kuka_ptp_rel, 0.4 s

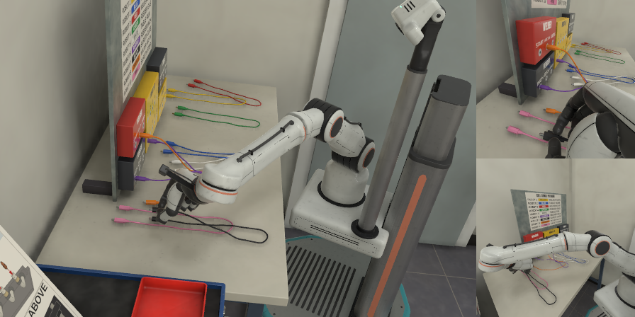R joints -75 46 51 -86 121 110, 429 609 70, 46 20 -87, 40 -92 0, 0, tips 25 51 154, 26 79 156, 9 61 95, -14 58 84, -30 58 76. Torso joints 310. Base. Camera -102 1474 918, 30 -78 -55, -90 -42 11

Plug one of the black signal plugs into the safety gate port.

PTP_REL {A1 2.92, A2 -8.16, A3 2.49, A4 -2.67, A5 3.64, A6 -8.28}
SET_thumb({thumb_x 0.6, thumb_y 5.6, thumb_z -3.5})
SET_index({index_x 1.8, index_y -6.4, index_z -3.8})
SET_middle({middle_x 0.1, middle_y 1.7, middle_z -3.6})
SET_ring({ring_x -1.0, ring_y 1.3, ring_z -2.3})
SET_little({little_x -0.7, little_y 1.3, little_z -3.0})
